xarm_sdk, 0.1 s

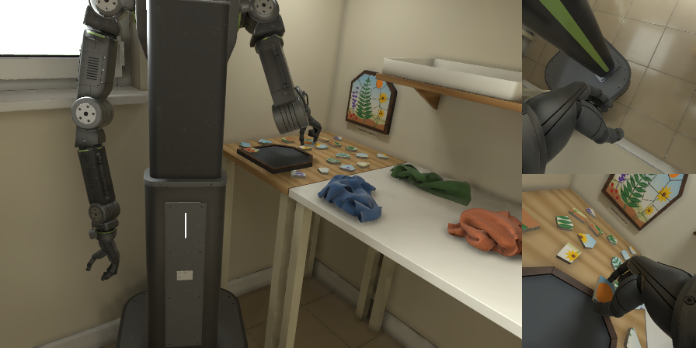R 258 -469 868, 0 -1 -100, 31 -95 1, 26, tips 13 13 105, 12 65 105, 5 37 54, -8 33 49, -18 33 44. L -64 266 530, -8 60 -80, 6 80 60, 40, tips 13 -13 104, 18 -66 105, 3 -66 106, -10 -66 102, -23 -68 92. Base. Camera -1234 24 1335, 91 -19 -37, -18 -98 8
right.set_servo_cartesian([258.1, -468.6, 867.6, 179.6, 0.2, 18.1])
right.set_gripper_position(269)
right.move_thumb(12.5, 12.8, 104.6)
right.move_index(12.2, 65.2, 105.4)
right.move_middle(5.0, 36.5, 53.6)
right.move_ring(-8.2, 33.2, 48.9)
right.move_little(-17.7, 32.7, 44.3)
left.set_servo_cartesian([-64.4, 265.9, 529.8, 143.1, -5.9, -179.9])
left.set_gripper_position(425)
left.move_thumb(12.7, -12.9, 104.4)
left.move_index(17.6, -65.5, 105.2)
left.move_middle(3.4, -65.9, 105.8)
left.move_ring(-10.4, -66.0, 102.2)
left.move_little(-22.9, -68.1, 91.8)
base.move(0.0, 0.0, 0.0)

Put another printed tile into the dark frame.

right.set_servo_cartesian([248.2, -449.5, 847.0, 180.2, 0.2, 20.4])
right.set_gripper_position(114)
right.move_thumb(13.0, 22.3, 103.5)
right.move_index(13.5, 56.1, 104.3)
right.move_middle(5.0, 37.5, 52.9)
right.move_ring(-8.3, 33.3, 48.7)
right.move_little(-17.6, 33.6, 43.4)
left.set_servo_cartesian([-64.2, 265.8, 529.9, 143.1, -5.9, -179.9])
left.set_gripper_position(424)
left.move_thumb(12.8, -13.2, 104.0)
left.move_ring(-10.4, -65.9, 102.2)
left.move_little(-22.6, -67.3, 92.1)
